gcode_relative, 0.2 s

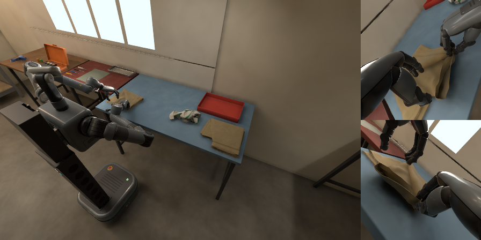R 483 46 46, 36 18 -91, 82 41 40, 0, tips 16 38 123, 24 55 126, 6 53 126, -13 47 121. L 487 179 95, 4 -2 -100, -87 50 -5, 56, tips 17 -10 123, 27 -83 125, 6 -82 124, -16 -83 121. Base. Camera -220 -906 965, 62 35 -70, 50 -87 1

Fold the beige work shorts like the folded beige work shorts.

T2 G91 G1 X18.9 Y-5.3 Z7.0 A1.1 B1.7 C-3.1 S56.0
